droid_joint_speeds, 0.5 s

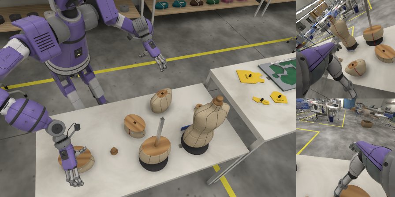R joints -53 116 34 103 23 -35 138, 534 -368 903, 29 30 -91, 73 -68 0, 96, tips 15 -33 110, 21 126 110, 4 127 112, -13 127 108. L joints 48 48 -12 141 46 -109 44, 405 225 1061, 0 0 -100, -100 0 0, 96, tips 15 36 107, 21 -130 107, 4 -130 108, -13 -131 105. Torso joints 476. Base. Camera 904 -449 1788, -37 51 -78, 75 66 7

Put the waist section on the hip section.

[0.00, 0.00, 0.00, 0.00, 0.00, 0.00, 0.00, 0.00, 0.000, 0.000, 0.000, 0.000, 0.000, 0.000, 0.000, 0.000, 0.000, 0.000, 0.000, 0.000, -0.08, -0.13, -0.49, -0.13, -0.50, 0.28, 0.60, 0.00, 0.002, -0.012, 0.011, 0.000, 0.008, 0.009, 0.000, 0.008, 0.008, 0.000, 0.015, 0.014, -0.001, 0.000, 0.000, 0.000]
